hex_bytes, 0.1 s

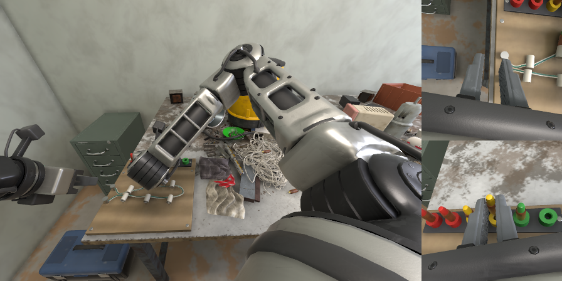R -159 322 387, -18 49 85, 98 0 21, 11. L -316 306 255, 7 79 61, 99 0 -11, 20. Camera 384, 0 58 82, 100 0 0

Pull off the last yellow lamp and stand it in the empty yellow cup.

7E37FE802800800800FFB800800800800800800D0F
